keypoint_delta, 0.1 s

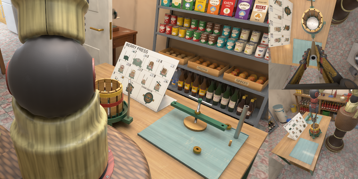R -234 266 992, 0 100 0, -52 0 -85, 18. Base. Camera 678, 2 48 88, 100 -4 0

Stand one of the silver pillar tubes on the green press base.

R504502498497499493505499508 B500500500
